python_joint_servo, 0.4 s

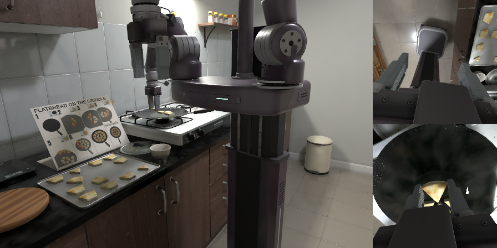R joints 110 55 10 80 0 35 -109, -99 -636 186, 0 0 -100, 0 -100 0, 46. L joints -32 7 13 107 0 54 32, 349 5 425, 0 0 -100, 0 -100 0, 94. Torso joints 882. Base. Camera 709 532 464, -65 -72 -26, -74 67 -4
right.servo_j([1.912, 0.963, 0.167, 1.397, -0.003, 0.615, -1.909])
right.gripper.move(0.046)
left.servo_j([-0.558, 0.114, 0.223, 1.870, 0.002, 0.936, 0.557])
left.gripper.move(0.094)
torso.move(0.882)
base.move(0.000, 0.000, 0.000)

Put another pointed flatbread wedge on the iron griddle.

right.servo_j([1.926, 0.982, 0.159, 1.370, -0.009, 0.625, -1.917])
right.gripper.move(0.042)
left.servo_j([-0.559, 0.114, 0.223, 1.870, 0.001, 0.935, 0.558])
